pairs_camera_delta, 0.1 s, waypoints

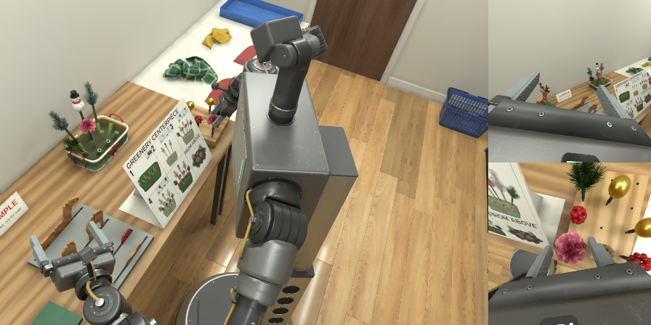R -126 -187 1729, -58 58 57, -8 -74 67, 68. L -380 154 864, -62 -58 53, 72 -14 68, 110. Base. Camera 1295, 14 -68 -72

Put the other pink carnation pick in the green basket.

R: position x=-6 y=+9 z=+10 rotation rx=+0.3 ry=-0.7 rz=+0.0 | L: position x=+0 y=+0 z=+0 | base forward=+0 left=+0 turn_left=-0.1
